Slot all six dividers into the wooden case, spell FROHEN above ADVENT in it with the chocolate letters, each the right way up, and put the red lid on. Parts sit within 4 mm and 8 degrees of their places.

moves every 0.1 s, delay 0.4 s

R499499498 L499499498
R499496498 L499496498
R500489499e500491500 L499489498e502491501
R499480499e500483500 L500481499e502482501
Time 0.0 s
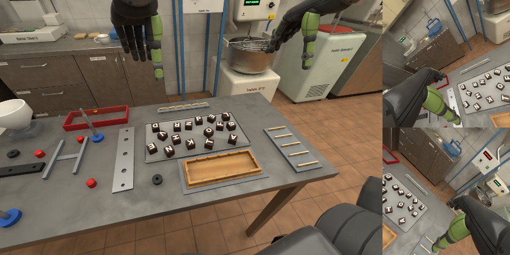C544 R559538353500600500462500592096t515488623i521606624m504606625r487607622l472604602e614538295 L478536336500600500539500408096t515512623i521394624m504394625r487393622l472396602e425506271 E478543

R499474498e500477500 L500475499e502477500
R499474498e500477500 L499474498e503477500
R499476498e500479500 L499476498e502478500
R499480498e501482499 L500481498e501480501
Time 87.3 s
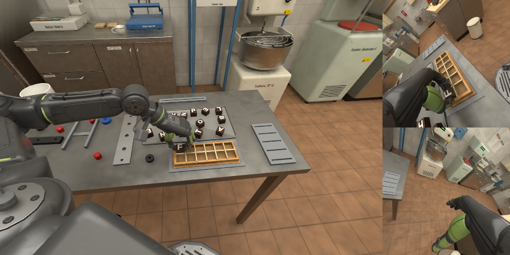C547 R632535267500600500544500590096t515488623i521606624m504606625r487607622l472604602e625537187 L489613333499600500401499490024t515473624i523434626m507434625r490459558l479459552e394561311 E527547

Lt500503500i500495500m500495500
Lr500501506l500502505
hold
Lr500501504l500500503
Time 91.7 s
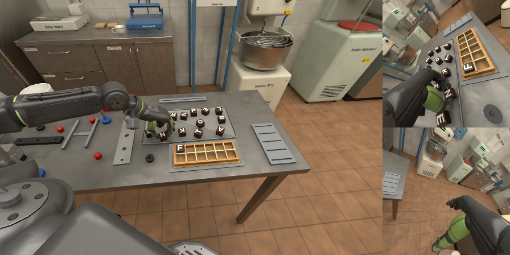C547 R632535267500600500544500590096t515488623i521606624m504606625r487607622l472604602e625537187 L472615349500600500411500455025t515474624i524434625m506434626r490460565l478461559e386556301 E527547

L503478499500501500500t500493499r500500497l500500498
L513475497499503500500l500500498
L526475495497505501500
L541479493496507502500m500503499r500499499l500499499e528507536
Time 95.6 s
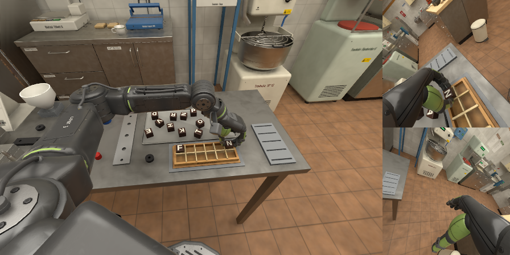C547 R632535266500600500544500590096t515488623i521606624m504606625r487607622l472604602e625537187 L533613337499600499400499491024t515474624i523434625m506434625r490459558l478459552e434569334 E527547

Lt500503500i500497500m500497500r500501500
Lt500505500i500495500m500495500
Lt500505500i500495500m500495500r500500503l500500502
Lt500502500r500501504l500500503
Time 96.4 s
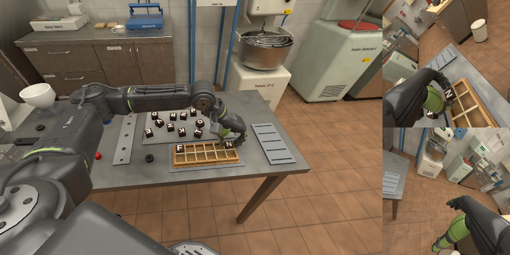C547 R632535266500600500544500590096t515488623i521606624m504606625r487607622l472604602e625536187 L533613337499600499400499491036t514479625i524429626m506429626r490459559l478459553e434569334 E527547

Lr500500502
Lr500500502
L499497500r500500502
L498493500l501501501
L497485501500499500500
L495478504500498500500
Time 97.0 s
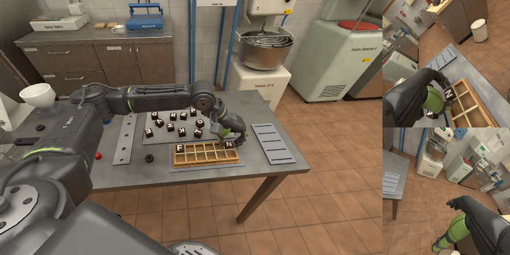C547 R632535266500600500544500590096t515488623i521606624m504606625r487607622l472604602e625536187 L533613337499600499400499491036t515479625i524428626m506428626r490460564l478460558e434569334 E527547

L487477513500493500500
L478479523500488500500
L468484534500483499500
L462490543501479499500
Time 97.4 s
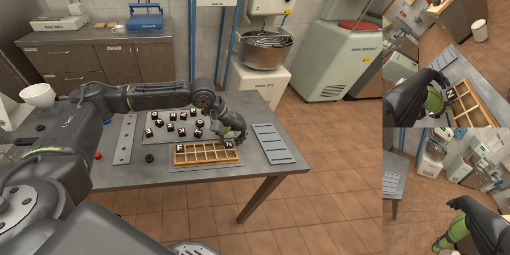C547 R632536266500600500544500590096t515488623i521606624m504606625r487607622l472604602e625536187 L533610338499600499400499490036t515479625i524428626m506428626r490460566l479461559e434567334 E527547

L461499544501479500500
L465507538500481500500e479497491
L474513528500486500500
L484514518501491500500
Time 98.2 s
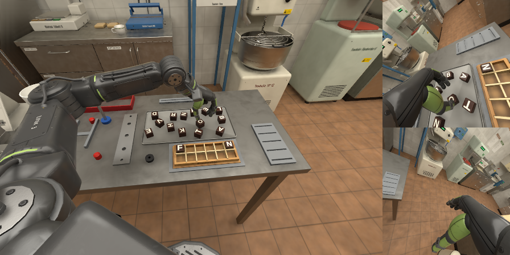C547 R632535266500600500544500590096t515488623i521606624m504606625r487607622l472604602e625536187 L510604364501600499414500448036t515479625i524428626m506428626r490460566l479461559e417562329 E527547

hold
hold
hold
hold
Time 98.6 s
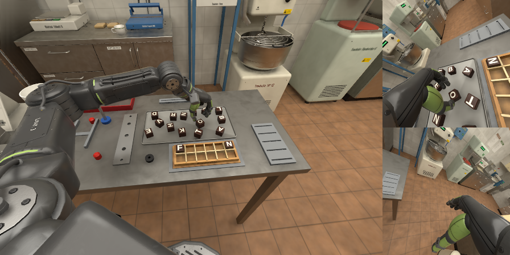C547 R632535266500600500544500590096t515488623i521606624m504606625r487607622l472604602e625536187 L508607366500600500417500445036t515479625i524428626m506428626r490460566l479461559e416564328 E527547

hold
L499502499
L499506499
L499510499500499500500
L499511499
L500510499
L500508500
L499505500
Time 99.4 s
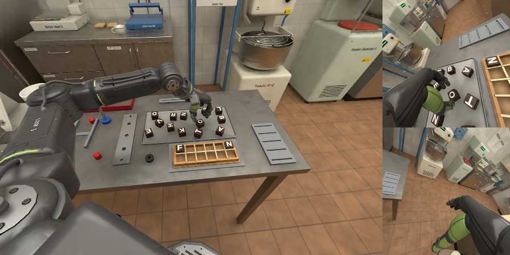C547 R632535266500600500544500590096t515488623i521606624m504606625r487607622l472604602e625536187 L508609366500600500417500445036t515479625i524428626m506428626r490460566l479461559e416564328 E527547

Lt500494500i500506500m500506500
L499500499
Lt500494500i500506500m500506500
Lt500494500i500507500m500506500
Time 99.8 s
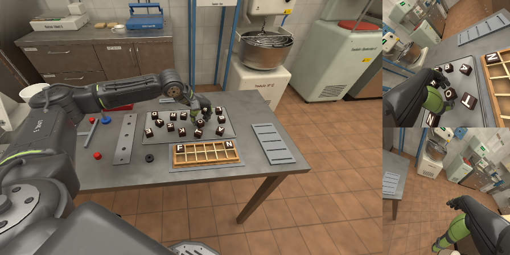C547 R632535266500600500544500590096t515488623i521606624m504606625r487607622l472604602e625536187 L508614366500600500417500444036t515479625i524428626m506428626r490460566l479461559e416566328 E527547

L499499500t501497499i500502499m500502499
Lt501493498i499503499m500503498r500500498l500500499
Lt501491497r500500497l500500497
L499496499t501491498i499505499m500504499r500500497l501500497
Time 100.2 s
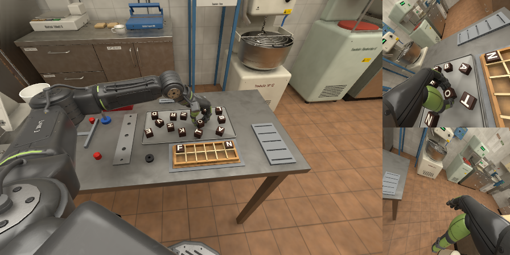C547 R632535266500600500544500590096t515488623i521606624m504606625r487607622l472604602e625536187 L508614366500600500417500444026t515474625i524433626m506433626r490460566l479461559e416566328 E527547

L499493499r500500497
L499485499r500500497l501499498
L499478497500501500500
L499476489498505501500r500500497l500500498
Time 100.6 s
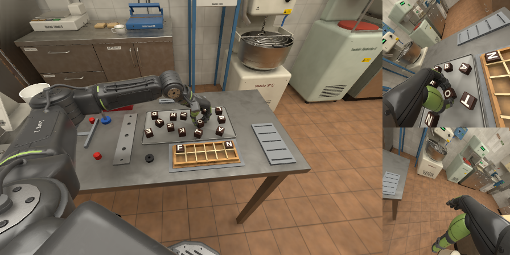C547 R632535266500600500544500590096t515488623i521606624m504606625r487607622l472604602e625536187 L508614366500600500417500444024t515473624i523434626m506434625r490460564l479461558e416566328 E527547

L498477479496510501500r500499498l500500498
L498480465494516502500
L498486454492521503500
L498495452492523504500t500492498r500499499l500499499e501494501
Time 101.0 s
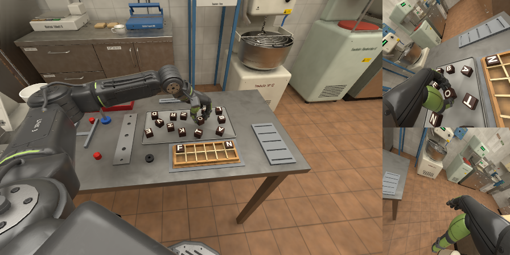C547 R632535266500600500544500590096t515488623i521606624m504606625r487607622l472604602e625536187 L508609365500600500417500445024t515473624i523434626m507434626r490460561l479460555e416565328 E527547

L498502456493521504500e504497502
L498509466494516504500
L499514477496510503500r499499499
L499512488498505501500
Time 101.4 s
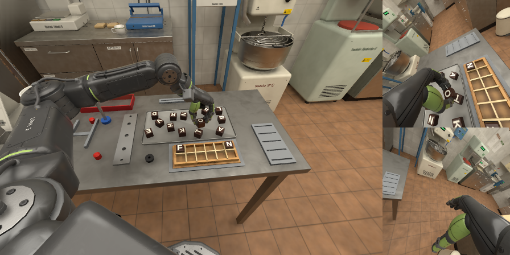C547 R632535266500600500544500590096t515488623i521606624m504606625r487607622l472604602e625536187 L507601351496600492407493465024t515473624i523434626m507434626r490459559l479460553e415562327 E527547

L499506495499502500500
hold
hold
hold
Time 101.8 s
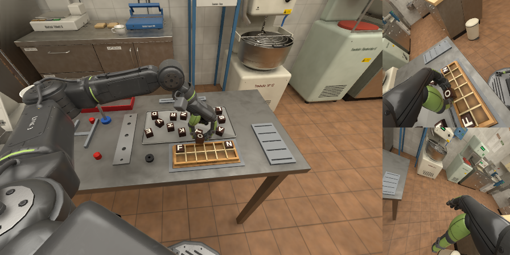C547 R632535267500600500544500590096t515488623i521606624m504606625r487607622l472604602e625536187 L507604336488598486402486489024t514473624i523435626m507434626r490458558l479459552e416562328 E527547

hold
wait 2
L500504499
L501507499499499500500
L500507499
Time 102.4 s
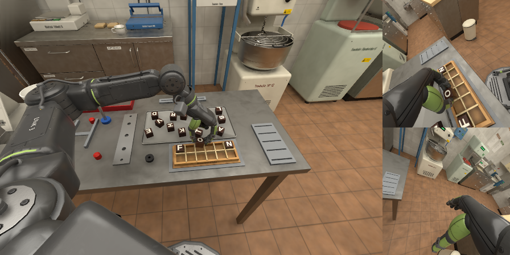C547 R632535267500600500544500590096t515488623i521606624m504606625r487607622l472604602e625536187 L507606335487598485401486491024t514473624i523435626m507434626r490458558l478459552e416563328 E527547

L500505500
L500504501
L501503503501500499500
L500503501504500496500
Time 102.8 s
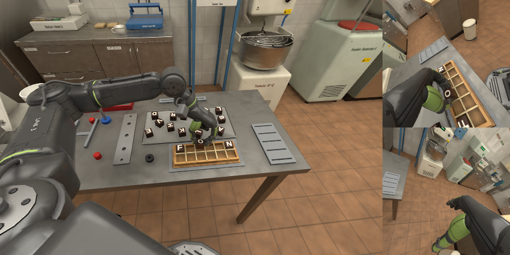C547 R632535267500600500544500590096t515488623i521606624m504606625r487607622l472604602e625536187 L507608335487598484401486491024t514473624i523435626m507434626r490458558l478459552e416564328 E527547

L497503498507500493500
L495505496510500491500
L494506494511500492500
L496504496507500495500
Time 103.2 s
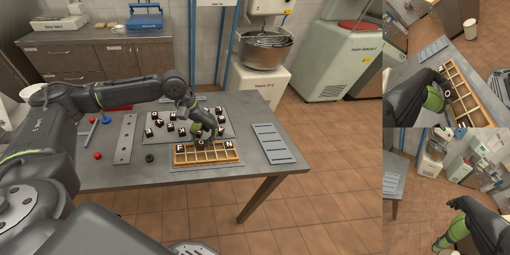C547 R632535267500600500544500590096t515488623i521606624m504606625r487607622l472604602e625536187 L508610336488598485401487490024t514473624i523435626m507434626r490458558l478459552e416565328 E527547

hold
hold
L500499499
Lt501494499i500503499
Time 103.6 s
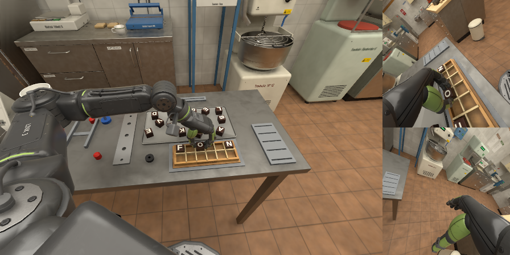C547 R632535267500600500544500590096t515488623i521606624m504606625r487607622l472604602e625536187 L507613335499600499401499490024t514473624i523435626m507434626r490458558l478459552e409566324 E527547

Lt500498500i500501500m500501500
Lt500501500i500499500m500499500
Lt500503500i500497500m500497500
Lt500505500i500495500m500495500
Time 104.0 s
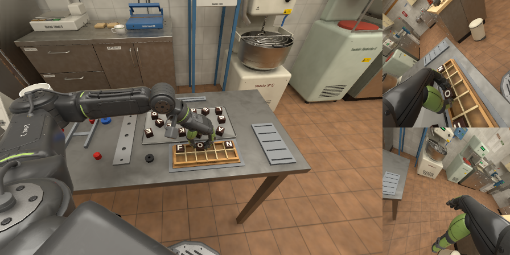C547 R632535267500600500544500590096t515488623i521606624m504606625r487607622l472604602e625536187 L507613335500600500401500490024t514473624i523435626m507434626r490458558l478459552e408566323 E527547

Lt500505500i500493500m500494500r500502503l500501502
Lt501502500i500496500r501503504l501502503
Lr500501506l501501505
Lr500500504
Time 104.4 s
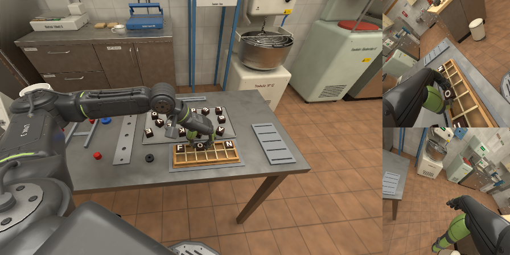C547 R632535267500600500544500590096t515488623i521606624m504606625r487607622l472604602e625536187 L507613335500600500401500490029t514476625i524432626m507432626r490458558l478459552e408566323 E527547

Lr500499503l500500503
L499498500r500500502
L499496500r500500502l500500502
L499493500
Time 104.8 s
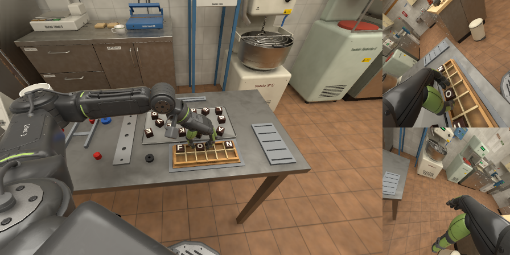C547 R632535267500600500544500590096t515488623i521606624m504606625r487607622l472604602e625536187 L507613335500600500401500490037t515479624i524427626m507427626r490460563l479461557e408566323 E527547

L497486500
L494479503500499500500
L485477512500497500500
L474479522500496500500
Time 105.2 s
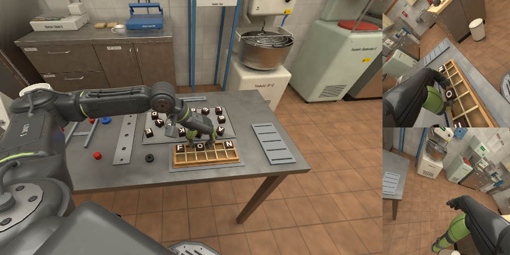C547 R632535267500600500544500590096t515488623i521606624m504606625r487607622l472604602e625536187 L507612335500600499401500490037t515479625i524427626m507427626r490460566l479461559e408566323 E527547

L463485532500494500500
L457492538500493500500
L457499539500493500500
L461506535500494500500
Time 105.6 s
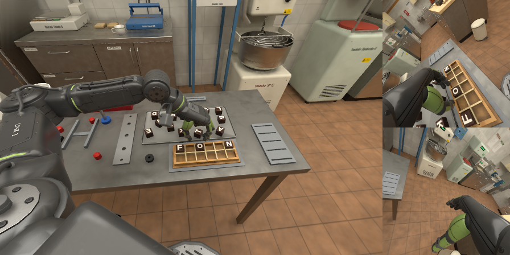C547 R632535267500600500544500590096t515488623i521606624m504606625r487607622l472604602e625536187 L502604339500600500401500487037t515479625i524427626m507427626r490460566l479461560e406563322 E527547

L471511526501495500500
L481514516501497501500e495497495
L490511507500498501500
L497506502
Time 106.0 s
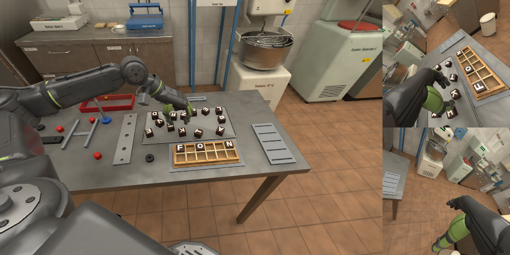C547 R632535267500600500544500590096t515488623i521606624m504606625r487607622l472604602e625536187 L485602355500600499403500477037t515479625i524427626m507427626r490460566l479461560e397560315 E527547

hold
L500500499
hold
hold
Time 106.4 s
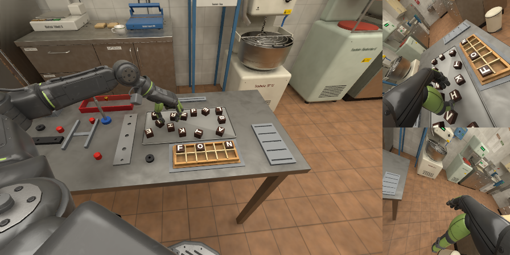C547 R632535267500600500544500590096t515488623i521606624m504606625r487607622l472604602e625536187 L478607361500600500404500473037t515479625i524427626m507427626r490460566l479461560e395559312 E527547

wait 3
L499502499500501500500
L499506499
L500510499500501499500
L500512499501501499500
L499511499
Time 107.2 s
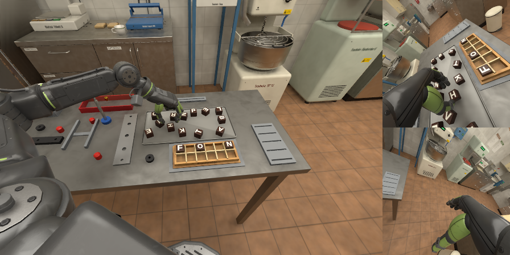C547 R632535267500600500544500590096t515488623i521606624m504606625r487607622l472604602e625537187 L478608361500600500404500473037t515479625i524427626m507427626r490460566l479461560e394560312 E527547

L499508500
L499504500
L500502499t500495500i500507500m500507500
hold
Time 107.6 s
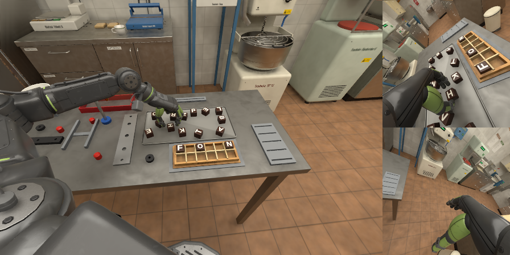C547 R632535267500600500544500590096t515488623i521606624m504606625r487607622l472604602e625537187 L478612361500600500403500474037t515479625i524427626m507427626r490460566l479461560e394561312 E527547

Lt500495500i500507499m500507499
Lt500495500i500507499m500507499
Lt500500499i500502500m500504500
Lt500495499i500502500m499502499r500500499l500500499
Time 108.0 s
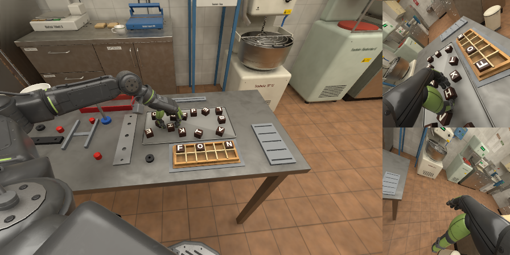C547 R632535267500600500544500590096t515488623i521606624m504606625r487607622l472604602e625537187 L478615361500600500403500474031t515477625i524431626m507431626r490460566l479461560e394561312 E527547

Lt501491498i499502499m499502498r500500497l500500497
L499497499l501500497
L499493499t501491498i499504499m500504499r500500497
L500486499t500492498r500500497l501499498
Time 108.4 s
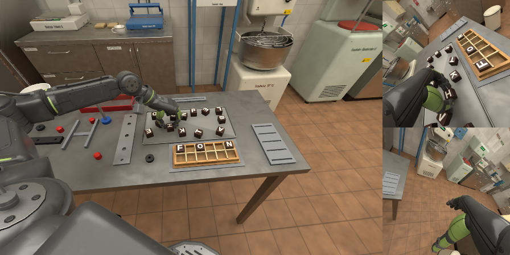C547 R632535267500600500544500590096t515488623i521606624m504606625r487607622l472604602e625537187 L478615361500600500403500474026t515476625i524435626m507436626r490460566l479461560e394561312 E527547

L501480499500499500500i500505499l500500498
L505477496499494501500r500500497l500500498
L510477492498488501500l500500498
L518480488497481501500
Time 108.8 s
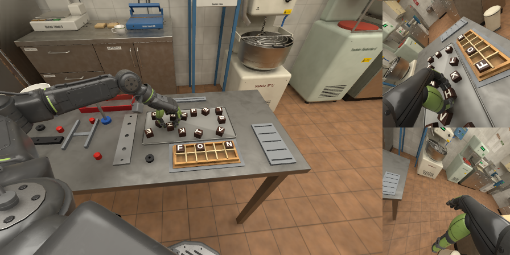C547 R632535267500600500544500590096t515488623i521606624m504606625r487607622l472604602e625537187 L478613361500600500403500474024t515474624i523435626m506435625r490460563l479461557e394561312 E527547

L524483484496474501500r500499498l500499498
L529486480496469501500
L531489479495466501500
L531493479495464499500r500498499
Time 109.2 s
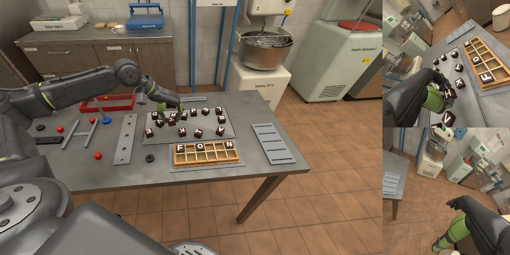C547 R632535267500600500544500590096t515488623i521606624m504606625r487607622l472604602e625537187 L481604358499600498407499462024t515474624i524435626m506435626r490460559l479460554e395559312 E527547

L531497479495464498500e538500527
L531501478495464498500
L530503479495465498500
L527507481496468498500
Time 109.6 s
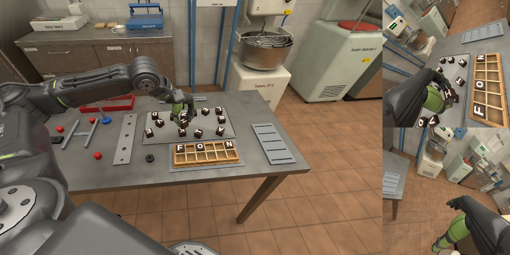C547 R632535267500600500544500590096t515488623i521606624m504606625r487607622l472604602e625536187 L494598350500600492435494425024t515474624i524435626m506435626r490459558l478459552e402560319 E527547

L523510483497472498500
L516513487497479498500
L509515491498486498500
L503512495499493499500
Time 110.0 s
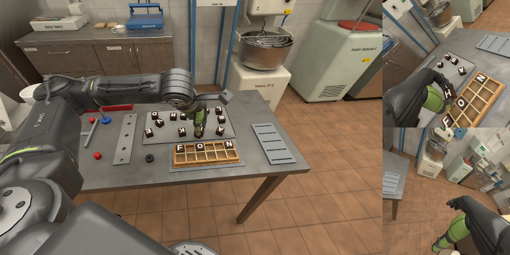C547 R632535267500600500544500590096t515488623i521606624m504606625r487607622l472604602e625536187 L508599341509599488481489402024t515474624i524435626m506435626r490458557l478459552e420561331 E527547

L500506498
hold
hold
hold
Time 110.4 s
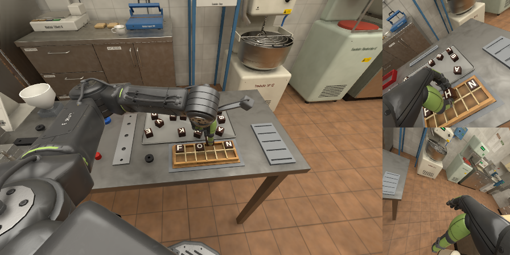C547 R632536266500600500544500590096t515488623i521606624m504606625r487607622l472604602e624536187 L514605336515598488508487401024t515474624i524435626m506435626r490458557l478459552e435565335 E527547

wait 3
L499503499505500501500
L500506499509500502500
L500506498507500501500
L499505499
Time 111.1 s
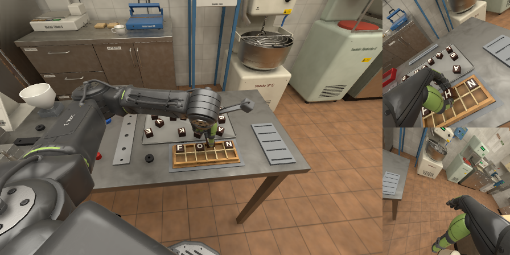C547 R632535267500600500544500590096t515488623i521606624m504606625r487607622l472604602e625536187 L515606336515598488509486401024t515474624i524435626m506435626r490458557l478459552e436566335 E527547

L497504501
L495503503501500500500
L497503501504500503500e504495502
L500504498506500507500e518491504
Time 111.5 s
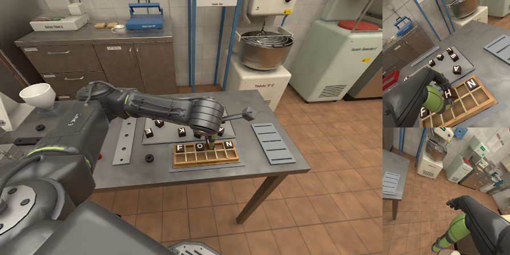C547 R632535266500600500544500590096t515488623i521606624m504606625r487607622l472604602e625536187 L515609336513599496509495401024t515474624i524435626m506435626r490457557l478459552e438567335 E527547

L504505496508500510500e527487506
L505507495508500511500e531487505
L502505497505500507500e521493502
Le505498501
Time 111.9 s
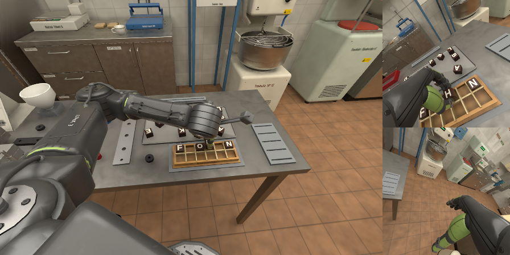C547 R632535267500600500544500590096t515488623i521606624m504606625r487607622l472604602e625536187 L514611337511599499509498400024t515474624i524435626m506435626r490457557l478459552e439567335 E527547

hold
hold
L499498500
L499494500e501491501
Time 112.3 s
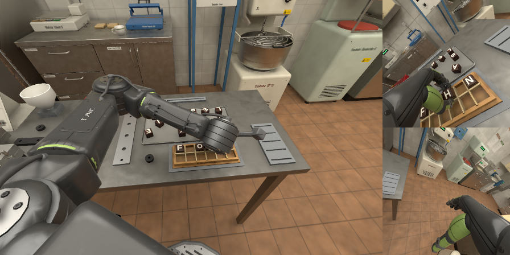C547 R632536267500600500544500590096t515488623i521606624m504606625r487607622l472604602e624537188 L515612336498600510508510401025t515475624i524436625m506436625r490457557l478459552e449563337 E527547

L499490500t502491499m500503499e502485501
L498487500e500485501
L498489499e502487500
L499493499e502489500
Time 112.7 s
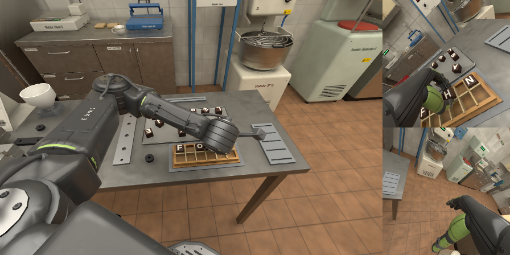C547 R632536267500600500544500590096t515488623i521606624m504606625r487607622l472604602e625536188 L515612336498600510508510401025t515475624i524436625m506436625r490457557l478459552e449562337 E527547

L499497499e502493500
L499498500e500497500
hold
hold
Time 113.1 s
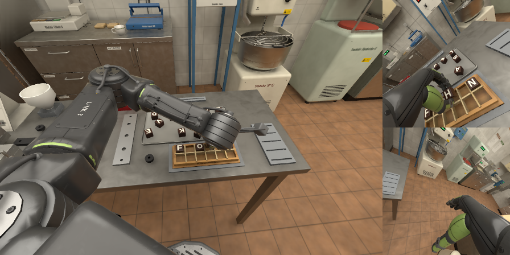C547 R632535266500600500544500590096t515488623i521606624m504606625r487607622l472604602e625536187 L515608336498600509508510401025t515475625i524435626m506435626r490457557l478459552e449556338 E527547

hold
hold
hold
hold
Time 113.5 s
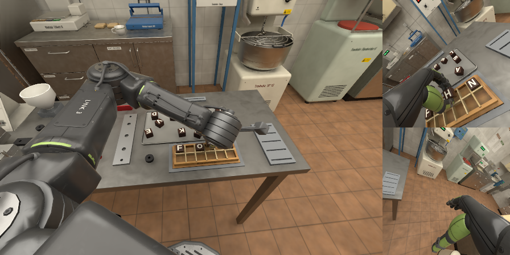C547 R632536267500600500544500590096t515488623i521606624m504606625r487607622l472604602e625537187 L515608336498600509508509401025t515475625i524435626m506435626r490457557l478459552e450555338 E527547

hold
Re500500501 L496499503482501490500e466492497
Re500500500 L494500506467502482500e439496492
L494499506475501485500
L497502502491501493500
L500504499
L500504499
L498504501
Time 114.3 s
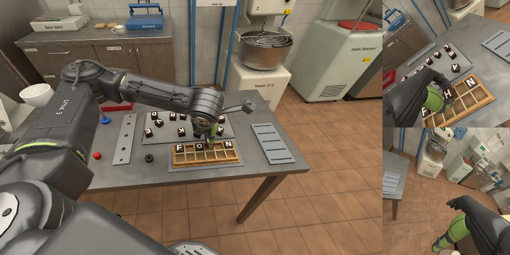C547 R632536267500600500544500590096t515488623i521606624m504606625r487607622l472604602e624537187 L514608336513597481506480402025t516475625i524435626m506435626r490457557l478459552e436553336 E527547

L496504502
L497503501503499503500
L500503498507499507500
L503504496509500510500
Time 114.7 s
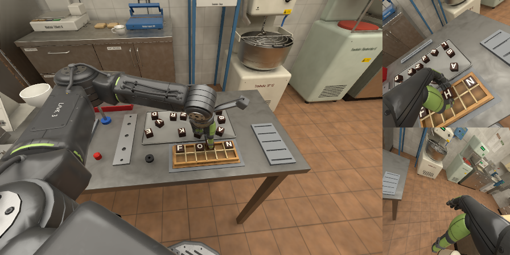C547 R632536267500600500544500590096t515488623i521606624m504606625r487607622l472604602e624537187 L515610336516596477505476403025t516475625i524435626m506435626r490457557l478459552e432555335 E527547

L505505496508500510500
L503503497505500507500
hold
hold
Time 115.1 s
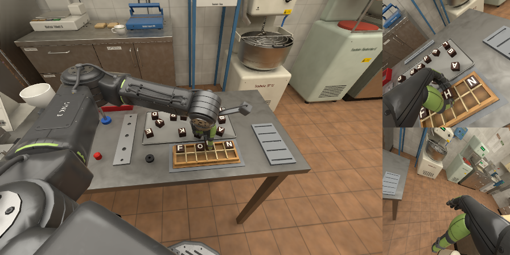C547 R632536266500600500544500590096t515488623i521606624m504606625r487607622l472604602e625537187 L515612337509598483507483402025t516475625i524435626m506435626r490457557l478459552e436555336 E527547

hold
hold
Lt500496499i499503499m500502499
Lt500501500i500501500m500501500
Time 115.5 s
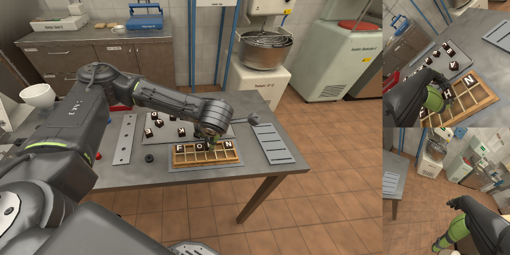C547 R632536266500600500544500590096t515488623i521606624m504606625r487607622l472604602e624537187 L515613336501599490508489401025t516475625i524435626m506435626r490457557l478459552e443555337 E527547

Lt500502500i500498500m500498500
Lt500504500i500495500m500495500
Lt500505500i500491500m500492500r500501502l500500502
Lt500503500i500494500l501502503
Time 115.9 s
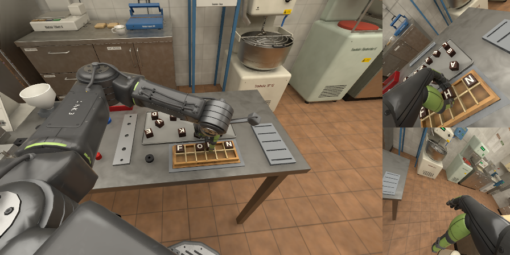C547 R632536266500600500544500590096t515488623i521606624m504606625r487607622l472604602e625537187 L515613336501599489508489401025t515475625i524435626m507435626r490457557l478459552e443555337 E527547

Lt500500499m500497500r500502506l500501505
Lt500499500l500501504
Lt500499500i500501500r500501504l500500503
hold
